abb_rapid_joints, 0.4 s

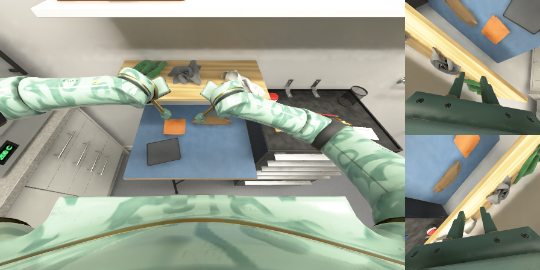R joints 55 23 -70 118 51 -112 -36, 483 -40 1222, 76 12 -64, 29 82 49, 35. L joints 80 44 -92 124 62 -97 -40, 493 162 1228, 72 0 -69, -30 91 -30, 35. Torso joints 559. Base. Head 0 58. Camera 86 0 1582, 53 0 -85, 0 -100 0
T_ROB_R: MoveAbsJ [55.5,23.1,-69.7,118.4,50.8,-111.8,-36.5], vmax, fine, tool0;
T_ROB_R: g_MoveTo 34.6;
T_ROB_L: MoveAbsJ [80.4,44.3,-92.0,123.9,61.9,-96.8,-39.9], vmax, fine, tool0;
T_ROB_L: g_MoveTo 34.7;
Set_torso [558.9];
Set_base [0.0,0.0,0.0];
Set_head [-0.1,58.0];

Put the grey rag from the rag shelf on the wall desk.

T_ROB_R: MoveAbsJ [60.5,25.1,-72.5,118.1,51.8,-106.2,-50.7], vmax, fine, tool0;
T_ROB_L: MoveAbsJ [84.0,47.6,-93.4,121.8,61.5,-90.1,-62.1], vmax, fine, tool0;
Set_base [0.0,-0.1,0.0];
